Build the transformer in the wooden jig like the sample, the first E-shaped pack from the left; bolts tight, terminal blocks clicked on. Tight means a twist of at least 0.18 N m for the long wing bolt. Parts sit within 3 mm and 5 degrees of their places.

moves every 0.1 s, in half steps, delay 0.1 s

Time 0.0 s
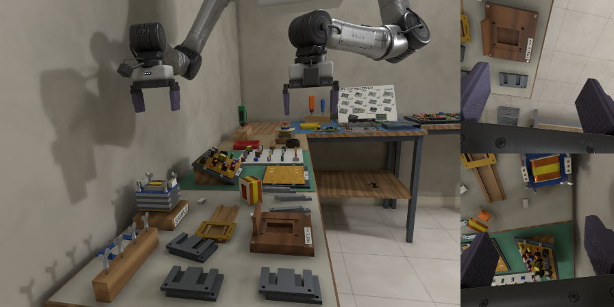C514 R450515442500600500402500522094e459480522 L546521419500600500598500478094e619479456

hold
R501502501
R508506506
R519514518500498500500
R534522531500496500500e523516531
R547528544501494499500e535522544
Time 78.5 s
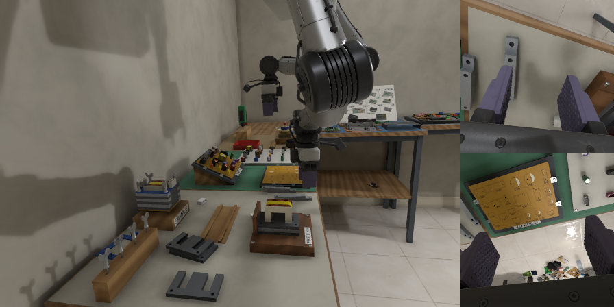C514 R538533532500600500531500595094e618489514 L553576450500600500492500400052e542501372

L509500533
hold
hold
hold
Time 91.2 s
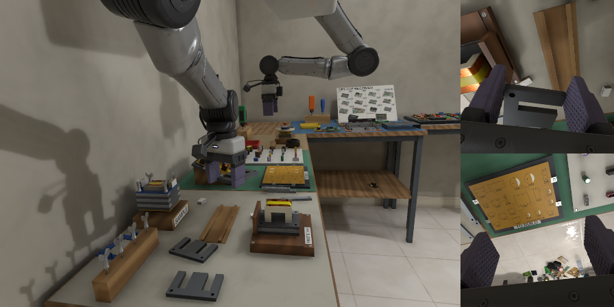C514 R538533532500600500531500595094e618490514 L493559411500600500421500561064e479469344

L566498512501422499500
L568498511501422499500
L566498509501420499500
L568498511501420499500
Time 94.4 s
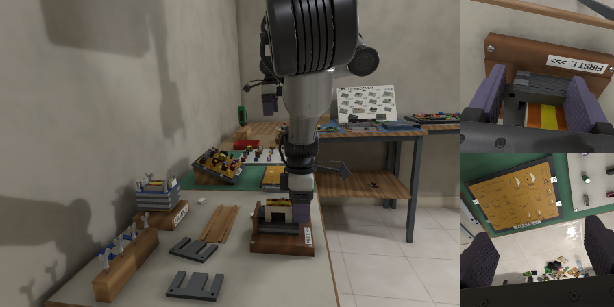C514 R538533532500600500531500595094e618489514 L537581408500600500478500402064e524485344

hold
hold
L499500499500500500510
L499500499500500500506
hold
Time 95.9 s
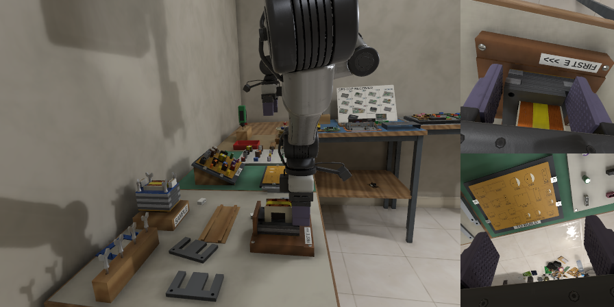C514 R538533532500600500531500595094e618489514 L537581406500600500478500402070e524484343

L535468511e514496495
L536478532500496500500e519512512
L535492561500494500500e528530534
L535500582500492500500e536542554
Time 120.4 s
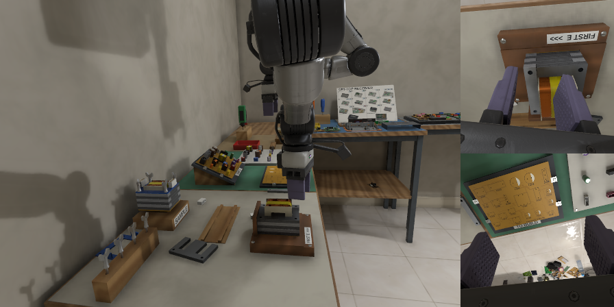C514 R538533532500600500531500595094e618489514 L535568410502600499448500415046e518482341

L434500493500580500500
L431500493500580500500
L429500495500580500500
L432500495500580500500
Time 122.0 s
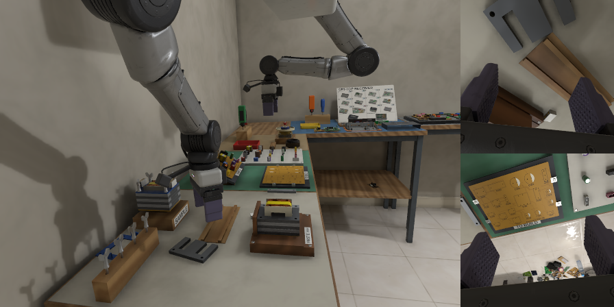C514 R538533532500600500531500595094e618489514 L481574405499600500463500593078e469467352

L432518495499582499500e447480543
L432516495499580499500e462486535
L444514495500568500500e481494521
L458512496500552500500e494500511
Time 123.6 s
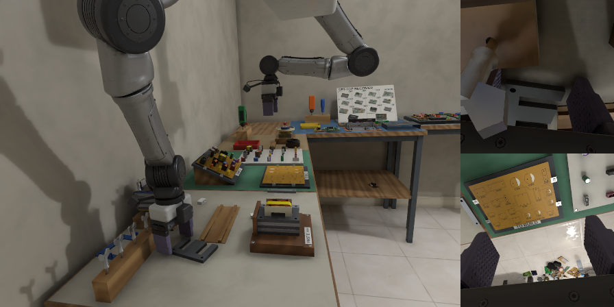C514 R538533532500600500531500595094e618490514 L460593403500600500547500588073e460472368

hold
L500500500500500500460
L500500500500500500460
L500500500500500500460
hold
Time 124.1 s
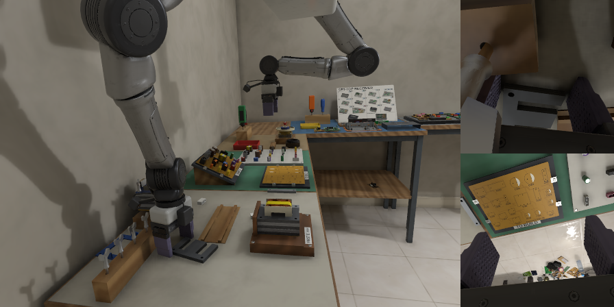C514 R538533532500600500531500595094e618490514 L460593403500600500547500588073e461473369

hold
L500500500500500500460
L500500500500500500490
L500500500500500500490
L500500500500500500490
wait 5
L500476500
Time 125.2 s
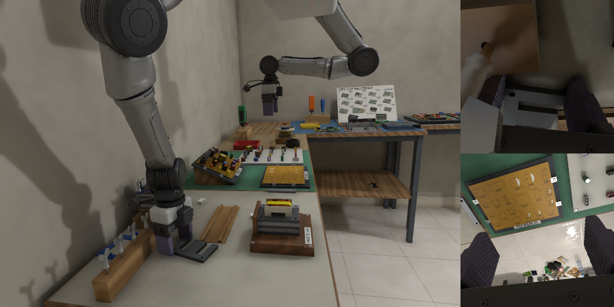C514 R538533532500600500531500595094e618490514 L460593403500600500547500588064e461473369

L501450501500498500500
L506424500500490500500
L517414503500478500500
L539426507499456499500
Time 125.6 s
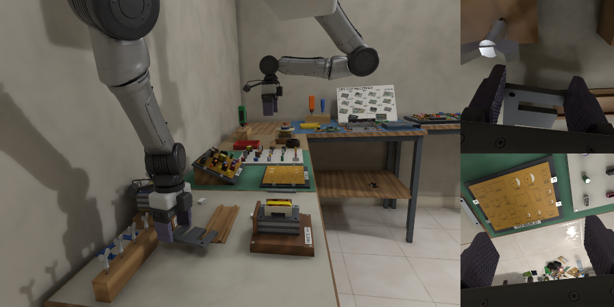C514 R538533532500600500531500595094e618490514 L461582403500600500543500590064e460467363

L555446512499436499500
L565464514501426499500
L566474512501422499500
L566480512500422500500
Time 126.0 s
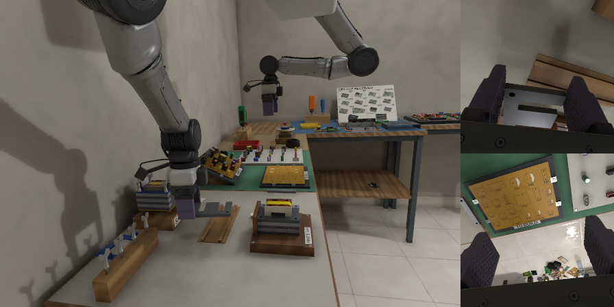C514 R538533532500600500531500595094e618490514 L471572405500600500506500600064e466464352

L566484512499422499500
L566488515501420499500
L566492512501420499500
L566492512500422500500
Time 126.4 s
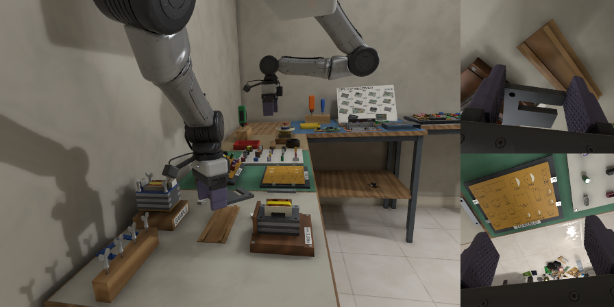C514 R538533532500600500531500595094e618490514 L486569408500600500446499584064e475469347

L566492512499422499500
L565494514501422499500e546524493
L566494515501420499500
L565494514501422499500
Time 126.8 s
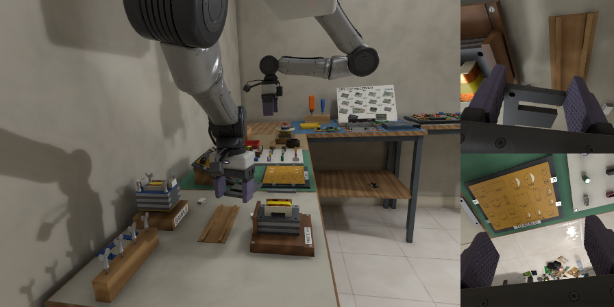C514 R538533532500600500531500595094e618490514 L499568411499600500409499542064e486474345

L566492512501422499500
L566492512501422499500
L567494514500422500500
L566494515500422500500
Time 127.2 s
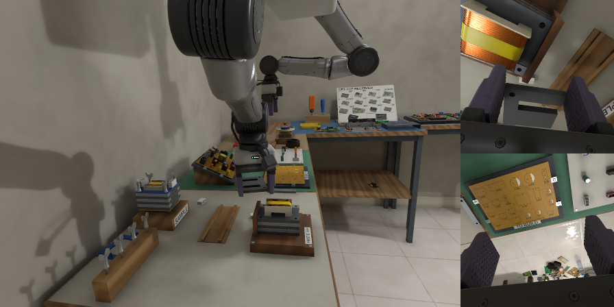C514 R538533532500600500531500595094e618489514 L511567413500600500400500495064e498479344

L565494514500420500500e568518500
L563494512503422500500e568516500
L565494514503422500500e574514500
L566494512500422500500e581512502
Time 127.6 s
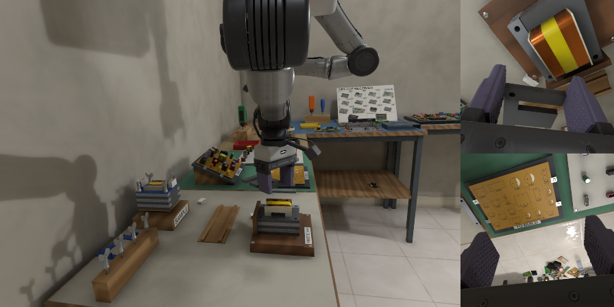C514 R538533532500600500531500595094e618489514 L526566416500600500423500436064e512484344

L565498514500422500500e583508507
L560514512501428501500e580508513
L553530510501438501500e572510518
L534544507500460500500
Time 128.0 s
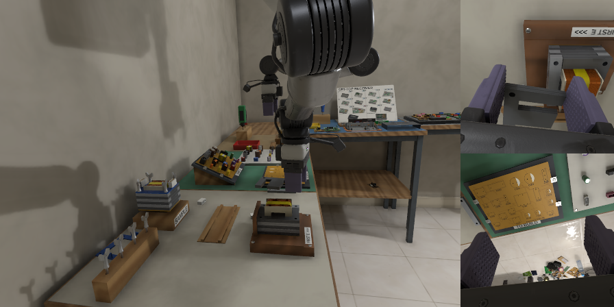C514 R538533532500600500531500595094e618489514 L539567419500600500466500406064e528486345

L514546503500482500500
L500530500
L499510499
L500498500501500501500
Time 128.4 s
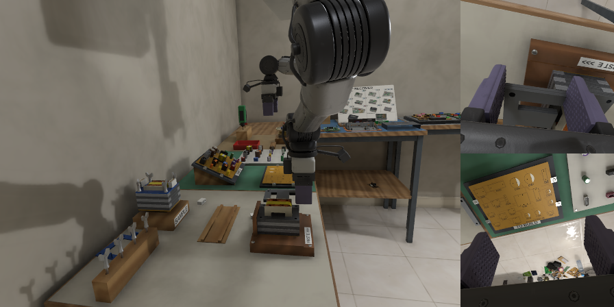C514 R538533532500600500531500595094e618489514 L542575420501600500479500402064e535488349

hold
hold
L492506497
L486512494
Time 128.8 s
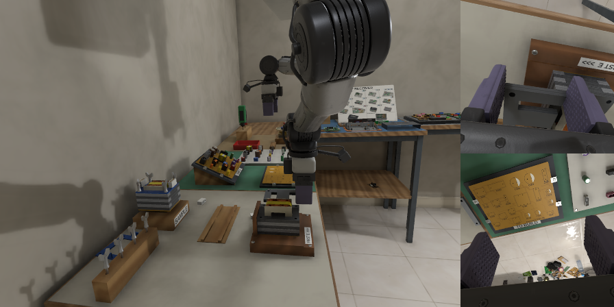C514 R538533532500600500531500595094e618489514 L542575420500600500479500402064e535488349

L485512492
L492504491
L495500488
L495498483
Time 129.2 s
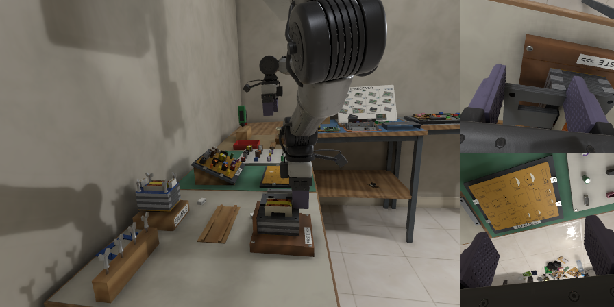C514 R538533532500600500531500595094e618489514 L540577418500600500479500402064e534488349

L491498470
L490498460
L489498459
L490500463
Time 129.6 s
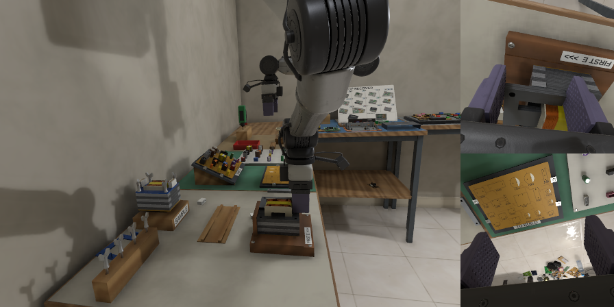C514 R538533532500600500531500595094e618489514 L538577412500600500479500402064e532485345

L494500473
L495500480500498503500
L498500489
hold
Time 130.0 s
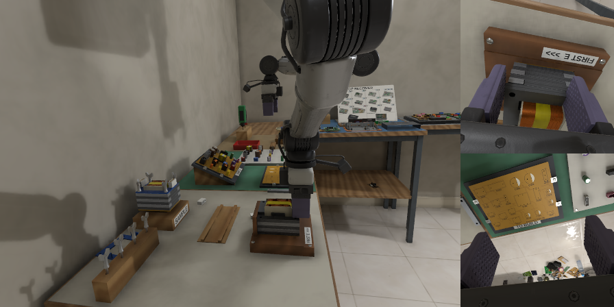C514 R538533532500600500531500595094e618489514 L537577407500600500479500402064e531482341

hold
hold
L500500500500500500510
L500500500500500500506
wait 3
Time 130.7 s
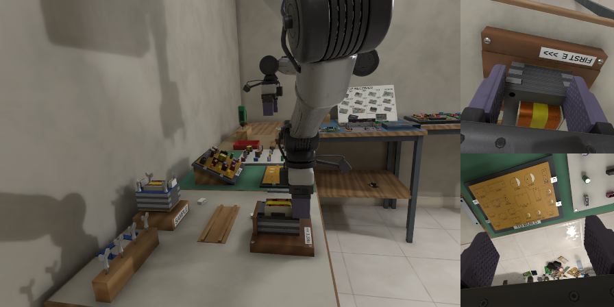C514 R538533532500600500531500595094e618489514 L537577406500600500479500402064e531482341

hold
hold
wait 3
L511484498e496494493
L523468498500500500482
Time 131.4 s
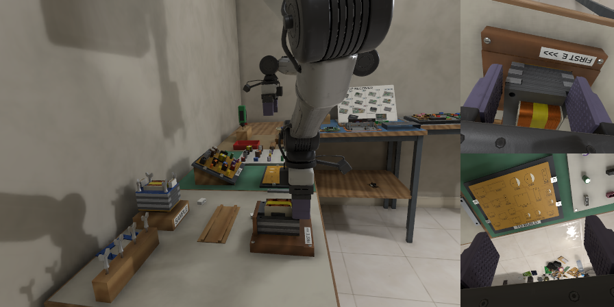C514 R538533532500600500531500595094e618489514 L537577406500600500479500402070e531482341

L531468512
L530478538
L523494569500502500500
L517504588
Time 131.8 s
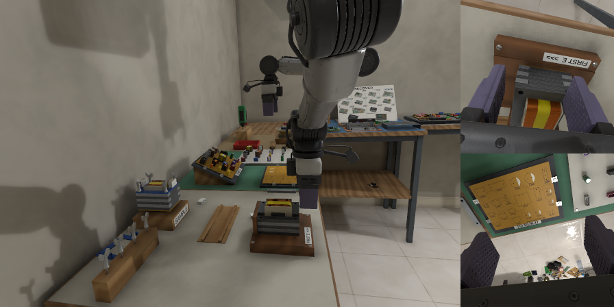C514 R538533532500600500531500595094e618490514 L542572409500600500479500402060e533481341

L515510604e524558576
L514512609
L514512612500502500500
L514514612
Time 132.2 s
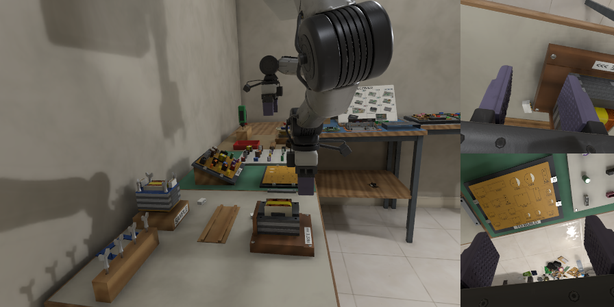C514 R538533532500600500531500595094e618489514 L545573429500600500479500402052e539492355

L514514612e519544597
L513514611e513540600
L514512609e513532600
L516512605501502499500
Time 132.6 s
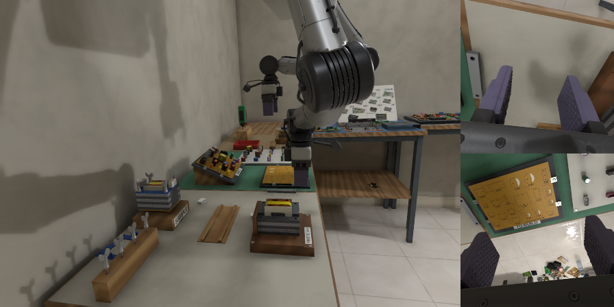C514 R538533532500600500531500595094e618489514 L548576449500600500478500403052e543502376

L512510587
L508508564
L503504533
L501502513
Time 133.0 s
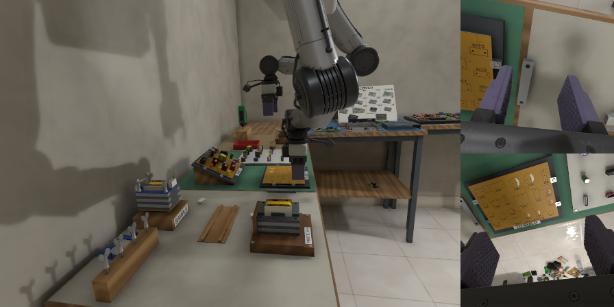C514 R538533533500600500531500595094e618489514 L550578469500600500477500403052e546506393

hold
hold
L499524499500500500473
L499546499
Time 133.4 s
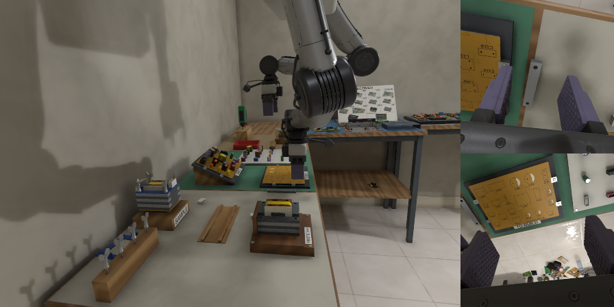C514 R538533532500600500531500595094e618489514 L551579472500600500477500403052e546506395

L497554500
L499546501
L499540499e488504517
L500530500
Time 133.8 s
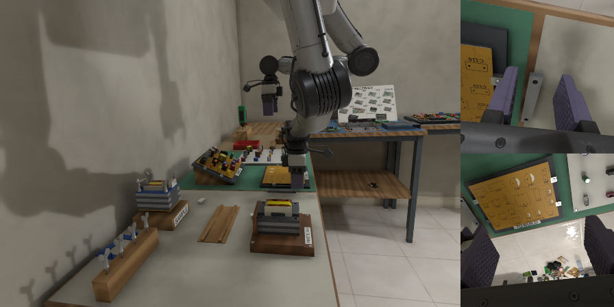C514 R538533532500600500531500595094e618489514 L550588472500600500477500403037e545506398

L500518500
hold
hold
L499500499500500500475
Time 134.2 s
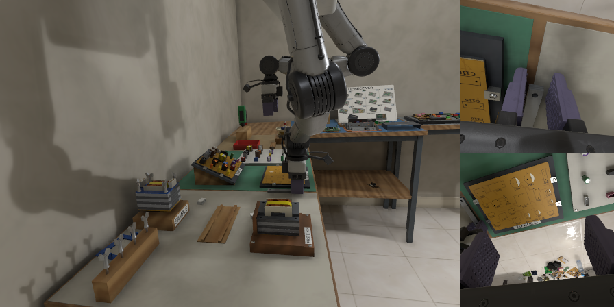C514 R538533532500600500531500595094e618489514 L550593472500600500477500403025e543507400

hold
L500500500
hold
hold
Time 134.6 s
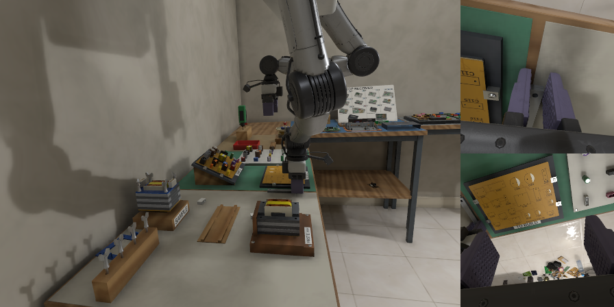C514 R538533532500600500531500595094e618489514 L550593472500600500477500403016e543507400

hold
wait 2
L500476500
L500452497
L495438477
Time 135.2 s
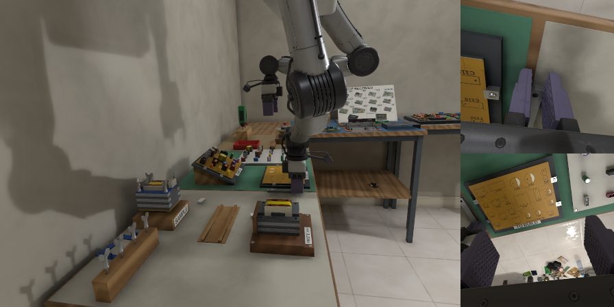C514 R538533532500600500531500595094e618489514 L550591472500600500477500403015e544507400

L490438454
L487448427e490486413
L485460410e484482406
L482470402e482474402
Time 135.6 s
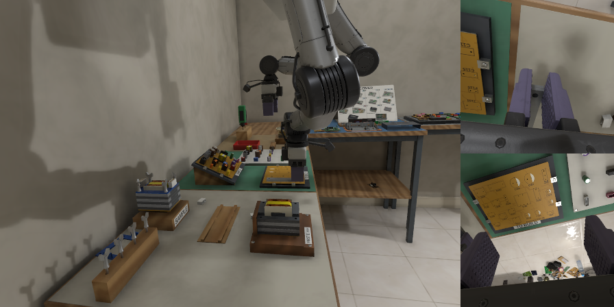C514 R538533532500600500531500595094e618489514 L549579464500600500477500403015e544505387

L481470397499498499500e482466402
L481470397e481462403
L480470399e479456404
L480470399e475450406
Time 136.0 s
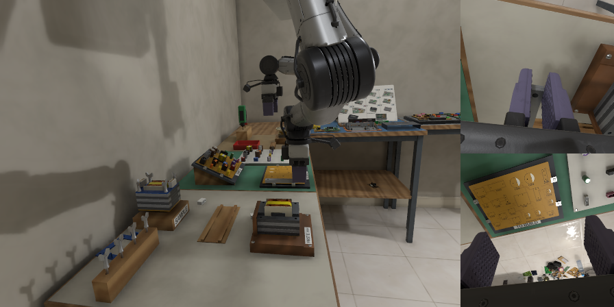C514 R538533532500600500531500595094e618489514 L545572443501600500477500403015e540498366

L482470399e471444410
L481474397500498500500
L481478397
L480484396
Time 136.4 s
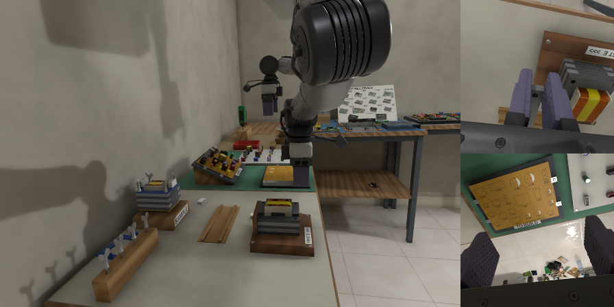C514 R538533532500600500531500595094e618489514 L541566422501600500478500402015e535487347

L482490399499500499500
L482508407
L486524420
L489540447e481486488
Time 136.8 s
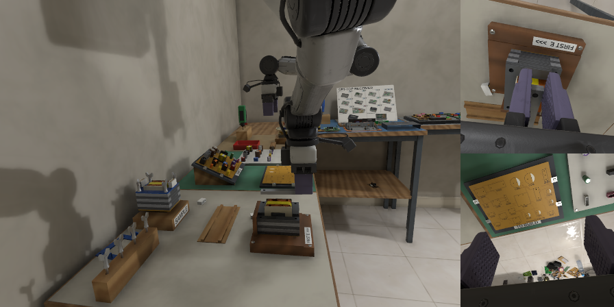C514 R538533532500600500531500595094e618489514 L538565401502600499478500402015e529474334

L495544474
L499532496
hold
hold
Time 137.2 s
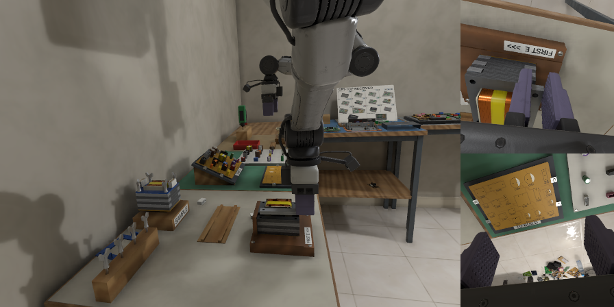C514 R538533532500600500531500595094e618490514 L536572394502600499479500402015e527473333

hold
L496508504
L491516508
L490514512
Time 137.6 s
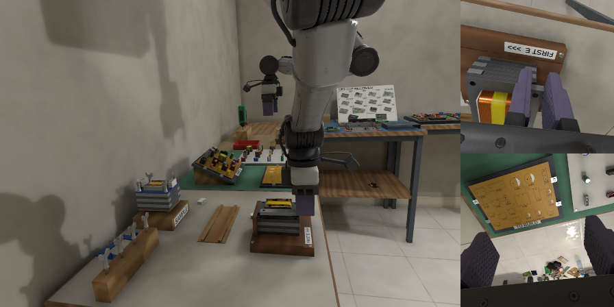C514 R538533532500600500531500595094e618489514 L536573394502600499479500402015e527474333

L491508511500500500510
L494502505500500500507
L499500501
hold
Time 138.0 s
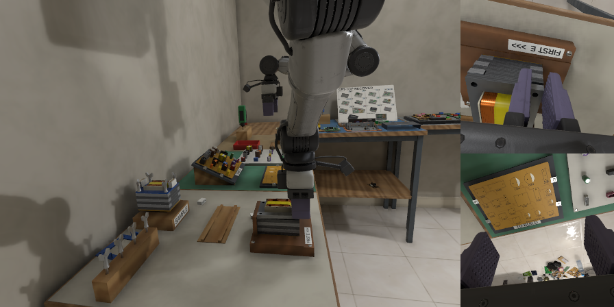C514 R538533532500600500531500595094e618489514 L534575396502600499479500402020e526476335

hold
hold
hold
hold
L511484498
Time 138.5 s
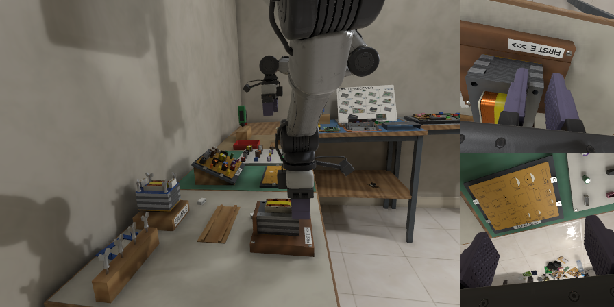C514 R538533532500600500531500595094e618489514 L535575396502600499478500402022e526476335

L520470495500500500540
L513466493500500500540
L490474495501500501540
L452484498501502501540
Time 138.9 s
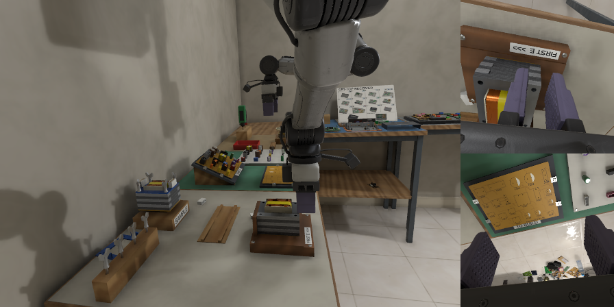C514 R538533532500600500531500595094e618489514 L537571396502600499479500402025e527473333

L422492501500504503540
L399498503501506504537
L395498505501506504500
L392500502e440496503
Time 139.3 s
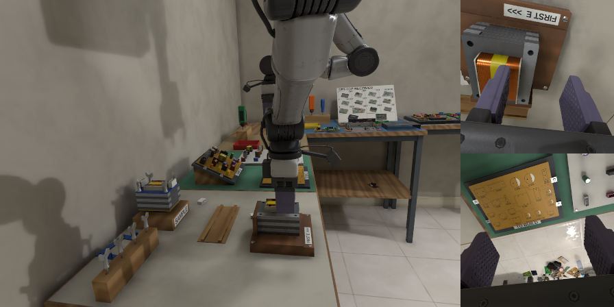C514 R538533532500600500531500595094e618489514 L526568395500600500477500403056e520471332

L391500503500504503500e440496506
L391500503501506504500
L394498503501506504500
L394498503501504504500
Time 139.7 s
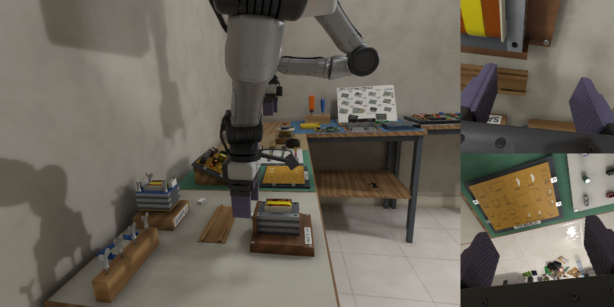C514 R538533532500600500531500595094e618489514 L501568396498600500473500404080e509470333

L391498503501504504500
L391498503501504504500
L392498502501506504500
L392500505
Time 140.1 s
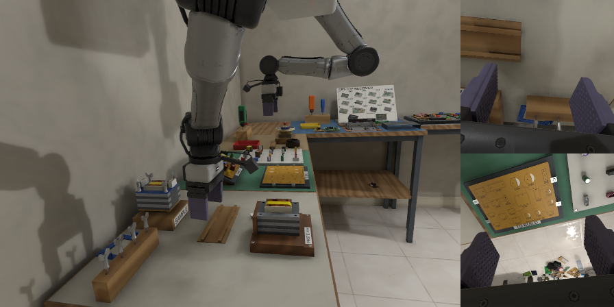C514 R538533532500600500531500595094e618489514 L479568396495600501470500405080e500470335

L392500505501506501500
L392498505503506503500
L392498502501506504500e455502525
L395500502501504504500e455506528
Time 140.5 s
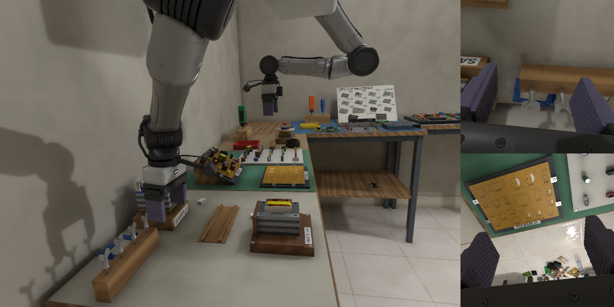C514 R538533532500600500531500595094e618489514 L457568397493600503466501406080e491471339

L399500503501504504500e458508531
L418500503
L439500502500502503500
L469502502
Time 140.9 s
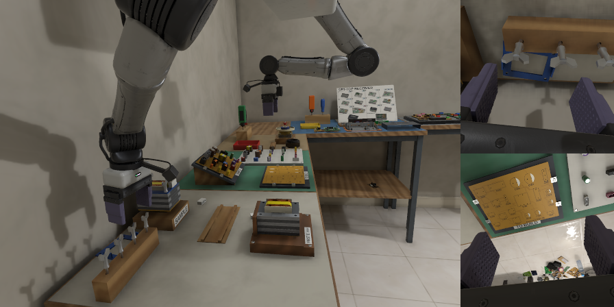C514 R538533532500600500531500595094e618489514 L439568397491600504463500407080e483473345

L489502500
hold
hold
L483512491501500501460
